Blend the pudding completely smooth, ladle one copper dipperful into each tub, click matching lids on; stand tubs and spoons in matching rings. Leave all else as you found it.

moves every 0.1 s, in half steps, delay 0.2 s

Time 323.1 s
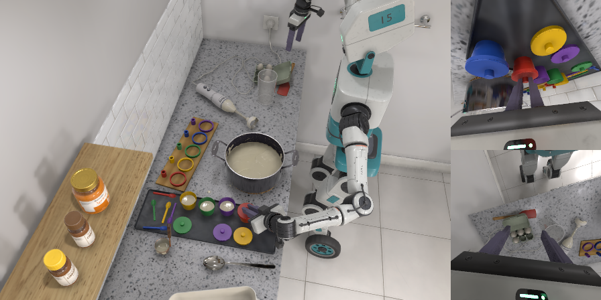C551 R579786643493600504442499418085e641737683 L519838451455561565417498445016e617809436

L500560498
L500562498
hold
hold
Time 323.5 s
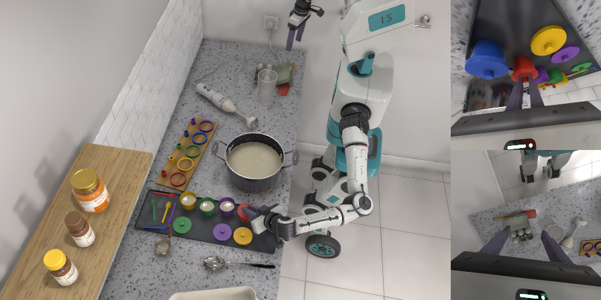C551 R579786643493600504442499418085e641737683 L519838451455561565417497445016e617810436

R491502494 L492508497500500498500
hold
hold
hold
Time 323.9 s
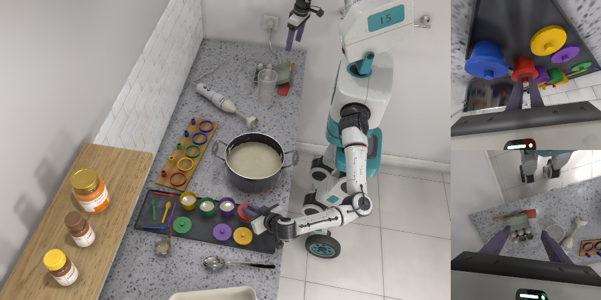C551 R578787642494600504442500418085e641737683 L518838451455560566417498445016e617810436

hold
hold
hold
hold
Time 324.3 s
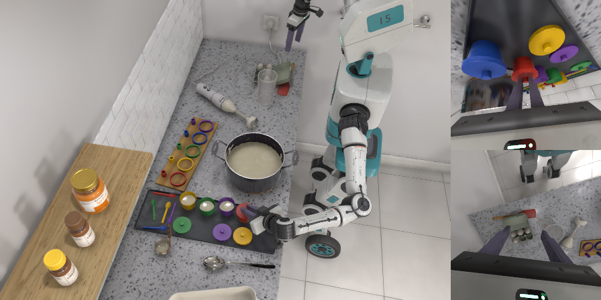C551 R578786642494600504442500418085e641737683 L518838451454560566417497445016e617810436

hold
hold
L508508499495500491500
L512506500492500487524
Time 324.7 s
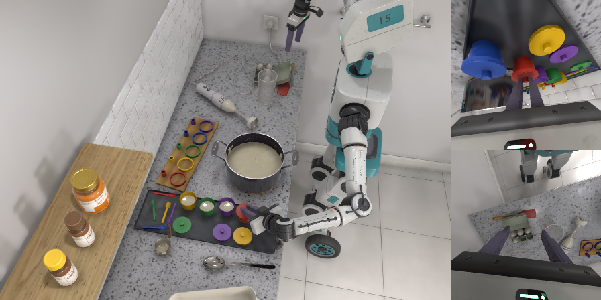C551 R578786642494600504442500418085e641737683 L518838451454560566417497445016e617810436

L512506500492500487500
hold
hold
hold
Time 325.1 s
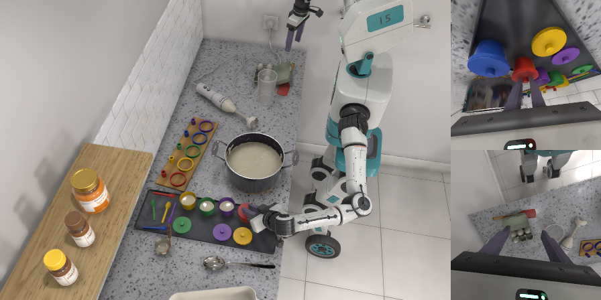C551 R578786642494600504442500418085e641737683 L520838451458565563417500445040e617809436

hold
L500502500
L500492500
L500480498
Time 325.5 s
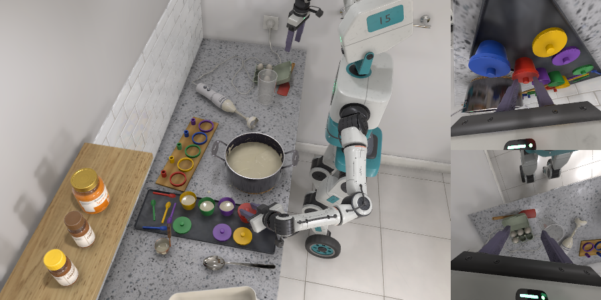C551 R578786642494600504442500418085e641737683 L520838451458566563417500445040e616808436

L498468498498496502500e507490497
L497464495495490505500
L497476493492482509500
R500500500 L497492491490474511500
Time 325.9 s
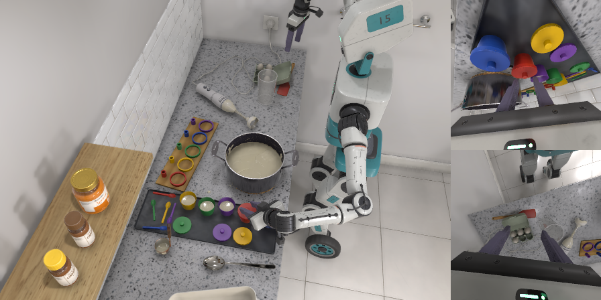C551 R578786642494600504442500418085e641737683 L520832451455566560419498442040e618807435

L498504489488470510500
L496506487488470512500
L495506483490470515500
L495504483492468513500
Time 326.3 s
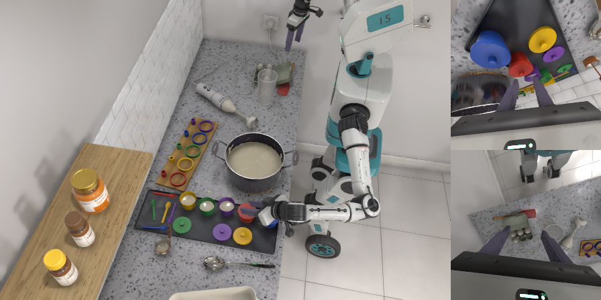C551 R578786642494600504442500418085e641737683 L519832448439566543434486427040e628814438

L495504481494468513500
L495504481496468513500e541520519
L495504481498466512500
L495502479498466512500
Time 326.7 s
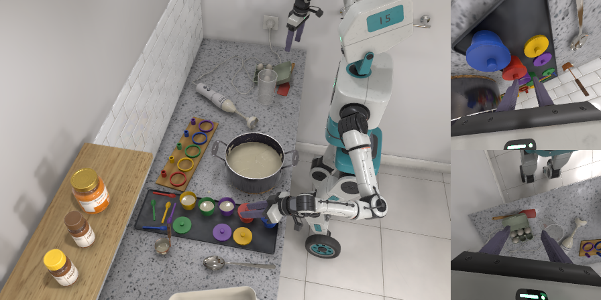C551 R578786642494600504442500418085e641737683 L518833444424561523455476414040e637820442

L495500479500466512500
L495500479502466511500
L495502479505466509500
L497504479505466507500
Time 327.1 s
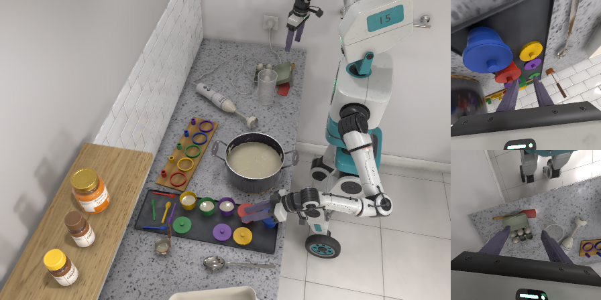C551 R578786642494600504442500418085e641737683 L517833439416554501481474405040e643825446

L497504479507466507500
L497504481509466506500
L499506482512466504500
L499508480512466502500
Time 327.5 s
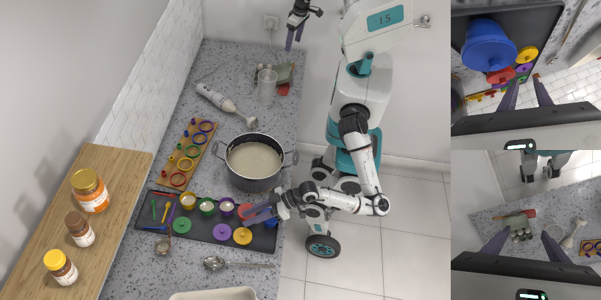C551 R578786642494600504442500418085e641737683 L516834435415550482508479403040e642831450

L501510482514468498500
L501510484515468496500
L503512484517468495500e464502494
L504512487517470495500e463498490
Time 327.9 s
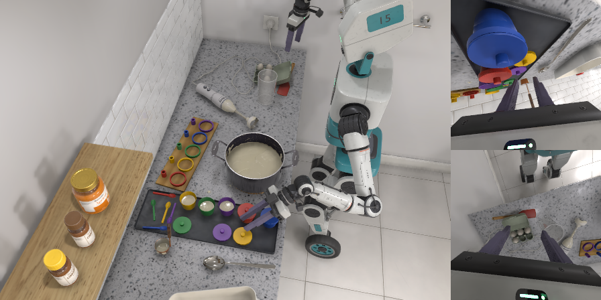C551 R578786642494600504442500418085e641737683 L516836431422553467532488406040e635835452

L504512488515472492500e461498492
L504510490513476494500e462498494
L501506492511482496500e475496494
L503506494507490497500
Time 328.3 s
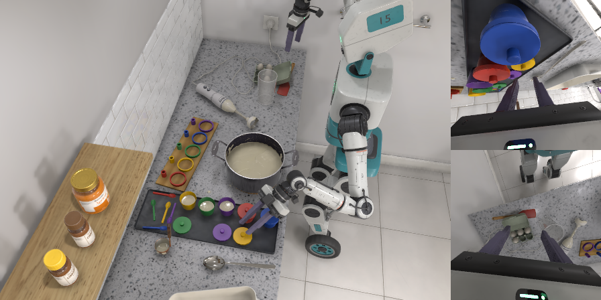C551 R578786642494600504442500418085e641737683 L517838429432561458551497414040e627835450

L500502498502496498500
L500502500
hold
hold
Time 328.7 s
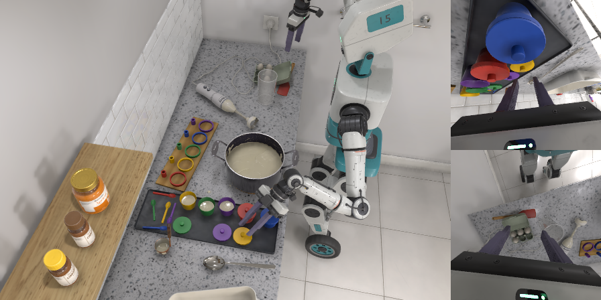C551 R578786642494600504442500418085e641737683 L517839428435563457555499416040e625834450

L496514499
L492526499
L490538498
L492540497
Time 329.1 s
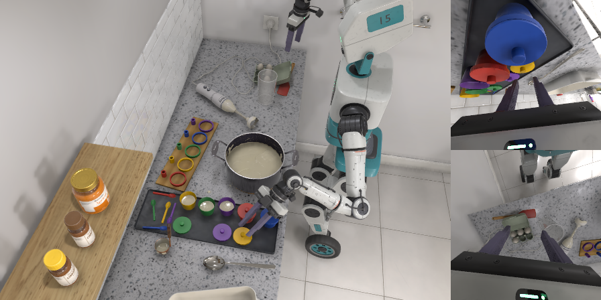C551 R578786642494600504442500418085e641737683 L516842428435563457555499416040e625835450

L494532499
L498526500
L500526500501500496461
L500526502
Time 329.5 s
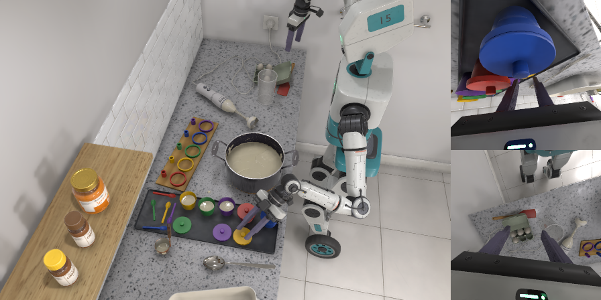C551 R579786642493600504442499418085e641737683 L515846427434562457555500416039e626837452

hold
hold
hold
hold
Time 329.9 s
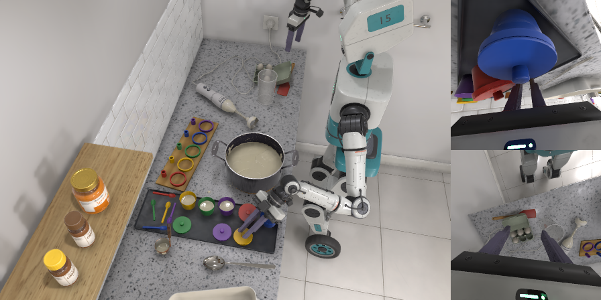C551 R578786642494600504442500418085e641737683 L515848427435563457555500416016e626837452

hold
hold
hold
hold
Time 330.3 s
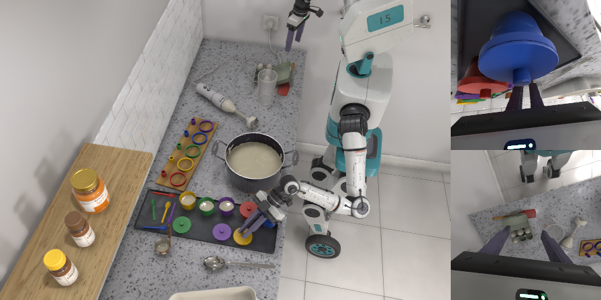C551 R578786642494600504442499418085e641737683 L515848427435562457555500416015e627837452

hold
hold
L500494500
L496476501
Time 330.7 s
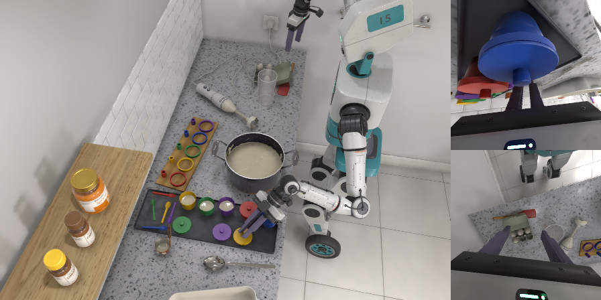C551 R578786642494600504442499418085e641737683 L515848427435562457555500416015e627837452

L479448507
L459432514500502500500e442462468
L436438522500506500500e429450466
L416452529500508500500e422444471
